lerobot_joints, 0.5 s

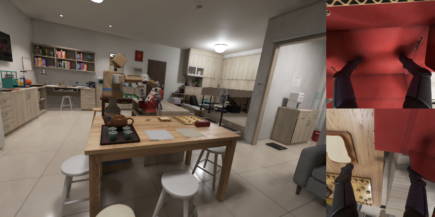R joints 100 13 -120 55 -69 9 45, 547 -282 47, 17 -14 -98, 2 99 -14, 126, tips 0 -74 146, 0 74 147. L joints 99 -13 -117 76 -63 -4 89, 440 7 18, 30 -1 -95, 3 100 -1, 89, tips 0 53 146, 0 -53 146. Torso joints 455. Base. Camera -91 -1855 386, 39 90 -19, 92 -38 9
{"right_j1.pos": 99.9, "right_j2.pos": 13.1, "right_j3.pos": -120.1, "right_j4.pos": 55.4, "right_j5.pos": -69.3, "right_j6.pos": 9.4, "right_j7.pos": 45.0, "right_grip.pos": 100, "right_thumb_x.pos": 0.0, "right_thumb_y.pos": -74.4, "right_thumb_z.pos": 146.4, "right_index_x.pos": 0.0, "right_index_y.pos": 73.8, "right_index_z.pos": 146.9, "left_j1.pos": 99.3, "left_j2.pos": -13.1, "left_j3.pos": -116.7, "left_j4.pos": 75.8, "left_j5.pos": -63.2, "left_j6.pos": -3.8, "left_j7.pos": 89.0, "left_grip.pos": 71, "left_thumb_x.pos": 0.0, "left_thumb_y.pos": 53.0, "left_thumb_z.pos": 145.8, "left_index_x.pos": 0.0, "left_index_y.pos": -52.6, "left_index_z.pos": 146.4, "t1.pos": 454.7, "forward.pos": 0.0, "left.pos": 0.0, "turn_left.pos": 0.0}

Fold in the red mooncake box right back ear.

{"right_j1.pos": 104.3, "right_j2.pos": 19.2, "right_j3.pos": -117.4, "right_j4.pos": 78.0, "right_j5.pos": -70.5, "right_j6.pos": 7.8, "right_j7.pos": 59.5, "right_grip.pos": 100, "right_thumb_x.pos": 0.0, "right_thumb_y.pos": -74.3, "right_thumb_z.pos": 146.4, "right_index_x.pos": 0.0, "right_index_y.pos": 74.1, "right_index_z.pos": 146.7, "left_j1.pos": 98.1, "left_j2.pos": -14.1, "left_j3.pos": -117.7, "left_j4.pos": 74.1, "left_j5.pos": -62.9, "left_j6.pos": -3.7, "left_j7.pos": 88.5, "left_grip.pos": 77, "left_thumb_x.pos": 0.0, "left_thumb_y.pos": 53.8, "left_thumb_z.pos": 146.5, "left_index_x.pos": 0.0, "left_index_y.pos": -60.3, "left_index_z.pos": 146.5, "t1.pos": 454.3, "forward.pos": -0.1, "left.pos": 0.0, "turn_left.pos": 0.0}
